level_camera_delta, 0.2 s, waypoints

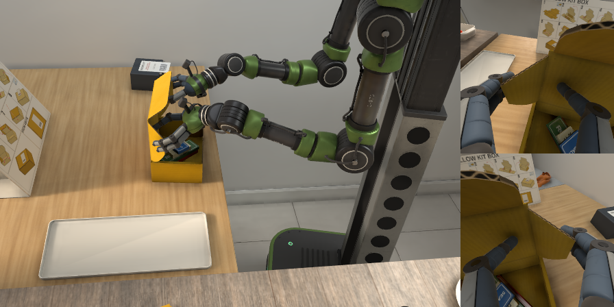R -167 915 1390, -89 42 15, 17 0 99, 68, tips 0 -40 145, 12 44 146, -12 46 146. L -163 915 1167, -88 43 -19, -21 0 98, 69, tips 0 41 146, 12 -43 147, -12 -47 147. Base. Camera 1096, 3 64 77, 100 -5 0

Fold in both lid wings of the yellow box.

R508498491499505500498t500501500i500499500m500500500 L507499509500494500496t500495500i500499500m500501501 B500500500
